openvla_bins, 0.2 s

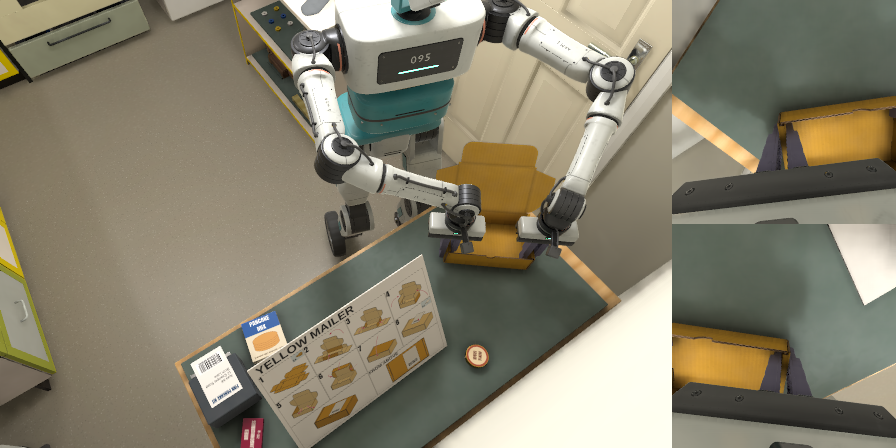R 295 76 1246, 3 49 87, -99 -8 8, 9. L 505 86 1226, 3 49 87, -99 -8 8, 9. Base. Camera 1961, -3 -49 -87

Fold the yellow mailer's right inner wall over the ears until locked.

128 127 127 128 129 128 52 127 128 129 127 127 129 38 128 128 128
